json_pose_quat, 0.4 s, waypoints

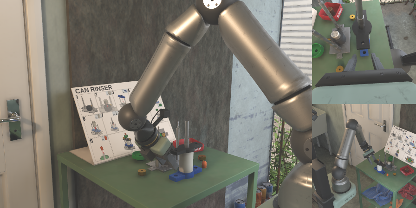R 462 32 65, 0 -64 -77, -100 0 0, 45. Camera -201 701 450, 72 -67 -20, -68 -73 1
{"arm": {"position": [0.462, 0.032, 0.065], "rotation": [0.239, 0.666, -0.664, 0.240], "gripper": 0.045}}

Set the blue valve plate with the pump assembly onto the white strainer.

{"arm": {"position": [0.462, -0.009, 0.018], "rotation": [0.241, 0.665, -0.663, 0.243]}}
